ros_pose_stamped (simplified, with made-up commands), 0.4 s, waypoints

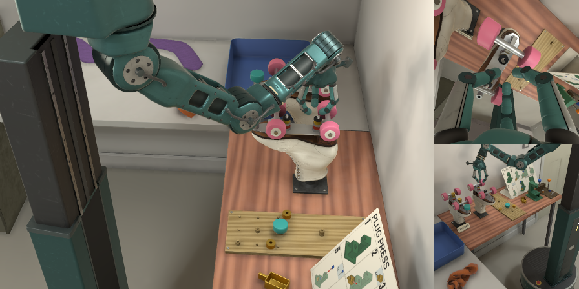R 435 421 315, 0 1 -100, 16 -99 0, 25, tips 0 -21 152, 18 10 152, -18 10 153. Base. Camera 466 -884 1261, -18 75 -64, 98 22 -2
pose: {position: {x: 0.4355, y: 0.4213, z: 0.3154}, orientation: {x: -0.997, y: -0.081, z: -0.002, w: 0.002}}
gripper: {position: 0.0250}
thumb: {thumb_x: 0.0000, thumb_y: -0.0208, thumb_z: 0.1522}
index: {index_x: 0.0179, index_y: 0.0104, index_z: 0.1524}
middle: {middle_x: -0.0181, middle_y: 0.0105, middle_z: 0.1528}
base: {forward: 0.0000, left: 0.0000, turn_left: 0.000}

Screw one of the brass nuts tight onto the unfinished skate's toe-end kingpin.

pose: {position: {x: 0.4164, y: 0.3162, z: 0.2686}, orientation: {x: -0.971, y: -0.240, z: 0.004, w: 0.000}}
gripper: {position: 0.0266}
thumb: {thumb_x: 0.0000, thumb_y: -0.0215, thumb_z: 0.1522}
index: {index_x: 0.0186, index_y: 0.0111, index_z: 0.1524}
middle: {middle_x: -0.0194, middle_y: 0.0106, middle_z: 0.1528}
